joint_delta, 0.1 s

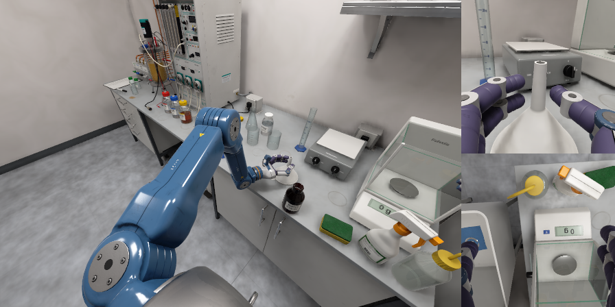R joints 136 0 45 0 -89 -90, 663 -225 337, 1 0 -100, 0 100 0, 126, tips 0 -75 146, 12 74 147, -12 74 147. L joints 108 21 94 134 -75 -85, 706 250 91, 91 -41 -2, -41 -91 0, 26, tips 0 21 146, 12 -22 146, -12 -22 146. Torso joints 656. Camera 139 58 645, 53 52 -67, 69 -72 -1

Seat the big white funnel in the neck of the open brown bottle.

R499500499500499500500 L500501500499501500490t500494500i500505500m500505500
